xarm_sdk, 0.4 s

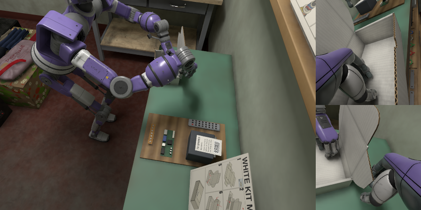R 605 -63 899, -15 -1 -99, 53 84 -9, 20, tips 15 29 124, 21 64 126, 4 65 125, -12 66 122. L 496 136 778, 2 -2 -100, -66 75 -3, 27, tips 15 -26 124, 21 -68 126, 4 -67 125, -12 -68 121. Base. Camera 572 -832 1674, -6 58 -81, 98 18 5
right.set_servo_cartesian([604.8, -62.6, 898.8, -174.6, -6.9, 147.2])
right.set_gripper_position(181)
right.move_thumb(15.3, 29.2, 124.5)
right.move_index(20.9, 64.3, 125.8)
right.move_middle(4.0, 64.9, 125.4)
right.move_ring(-12.2, 65.8, 121.9)
left.set_servo_cartesian([495.7, 136.0, 778.1, -178.2, 0.0, -138.4])
left.set_gripper_position(235)
left.move_thumb(15.2, -25.8, 124.2)
left.move_index(20.9, -67.5, 125.6)
left.move_middle(4.1, -67.2, 125.0)
left.move_ring(-12.5, -67.7, 121.4)
base.move(0.0, 0.0, 0.0)

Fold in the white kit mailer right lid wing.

right.set_servo_cartesian([573.0, -68.8, 893.4, -187.4, -5.6, 147.6])
right.set_gripper_position(185)
right.move_thumb(15.0, 28.7, 124.9)
right.move_index(20.9, 64.5, 125.8)
right.move_middle(4.0, 65.1, 125.5)
right.move_ring(-12.2, 65.7, 121.9)
left.set_servo_cartesian([494.7, 136.0, 767.7, -178.1, -0.1, -138.5])
left.set_gripper_position(229)
left.move_thumb(14.7, -26.2, 124.4)
left.move_index(21.0, -68.0, 125.9)
left.move_middle(4.0, -67.3, 124.9)
left.move_ring(-12.5, -68.1, 121.5)
base.move(-0.1, 0.0, 0.0)
